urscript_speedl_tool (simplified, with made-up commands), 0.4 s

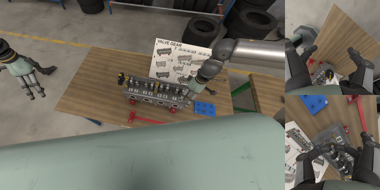R 283 589 300, 0 100 -1, -62 -1 -79, 9, tips 0 -15 128, 23 79 144, 0 12 131, -23 80 144. L -504 461 310, -1 100 0, -29 0 96, 83, tips 0 52 145, 23 -102 130, 0 -49 146, -23 -102 129. Base. Camera 776, 0 90 44, 100 0 0

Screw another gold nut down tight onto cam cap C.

right: speedl(in_tool([0.000, 0.001, 0.000, 0.00, 0.00, 1.69]), a=5)
right: rq_move(255)
right: set_thumb([0.000, -0.010, 0.006])
right: set_index([0.000, 0.000, 0.000])
right: set_middle([0.000, 0.017, 0.011])
right: set_ring([0.000, 0.000, 0.000])
left: speedl(in_tool([0.000, 0.000, 0.000, 0.00, 0.00, 0.00]), a=5)
left: rq_move(85)
left: set_thumb([0.000, 0.000, 0.000])
left: set_index([0.000, 0.000, 0.000])
left: set_middle([0.000, 0.000, 0.000])
left: set_ring([0.000, 0.000, 0.000])
set_base([0.000, 0.000, 0.000])
